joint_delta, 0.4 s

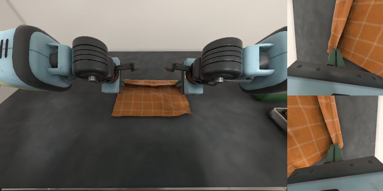R joints 141 43 -95 123 -114 79 -7, 559 -151 33, 57 6 -82, 82 -2 57, 2. L joints 136 35 -89 119 -116 83 -6, 564 95 34, 57 -9 -82, -82 2 -58, 2. Torso joints 217. Base. Head 0 49. Camera 250 0 311, 66 0 -75, 0 -100 0

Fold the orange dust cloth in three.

R506498508491527506488520 L505498508489526505488520 B500500500 E500499
